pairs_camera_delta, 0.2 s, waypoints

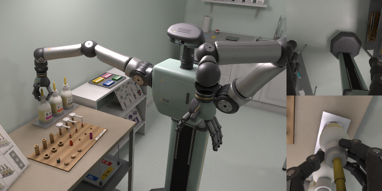R -630 14 1627, -10 90 43, -99 -11 0, 38, tips 0 -25 145, 23 17 144, 0 30 147, -23 19 146. L 193 142 913, -4 90 44, -83 -28 49, 126, tips 0 76 145, 23 -74 147, 0 -74 147, -23 -74 147. Base. Camera 940, 5 -90 -44

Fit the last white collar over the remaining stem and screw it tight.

R: position x=+0 y=+0 z=+3 rotation rx=+0.7 ry=-6.7 rz=-3.5 grip=+1 thumb thumb_x=+0 thumb_y=+0 thumb_z=+0 index index_x=+0 index_y=+1 index_z=+0 middle middle_x=+0 middle_y=+0 middle_z=+0 ring ring_x=+0 ring_y=+1 ring_z=+0 | L: position x=+0 y=-1 z=+0 rotation rx=-0.1 ry=+0.0 rz=+0.1 | base forward=+0 left=+0 turn_left=+0.0
